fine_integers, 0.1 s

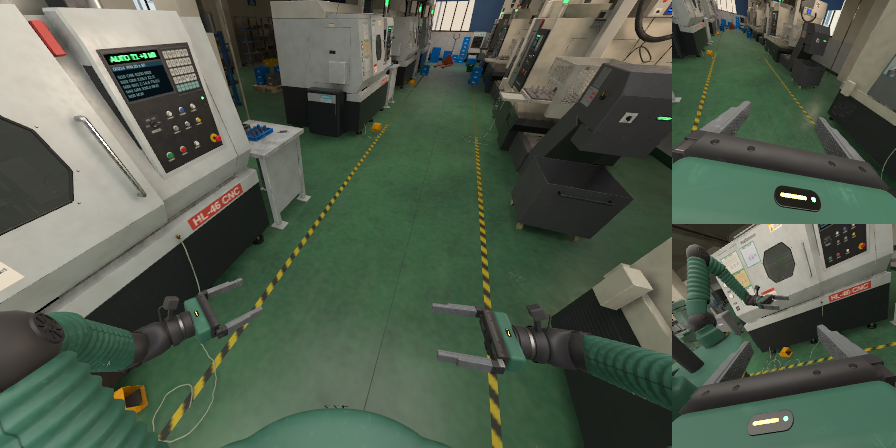R 333 -242 295, 23 96 -17, 95 -26 -17, 110. L 454 257 233, 65 -70 -28, -74 -67 -3, 110. Base. Head 0 42. Camera 115 0 827, 74 0 -67, 0 -100 0
33287,-24174,29529,-15880,-10429,-11673,11000,45390,25652,23254,20050,-9076,15159,11000,0,0,0,-13,7386

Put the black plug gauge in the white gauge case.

33326,-24159,29519,-15886,-10433,-11670,11000,45431,25665,23232,20061,-9088,15149,11000,5467,-1534,189,-9,7391
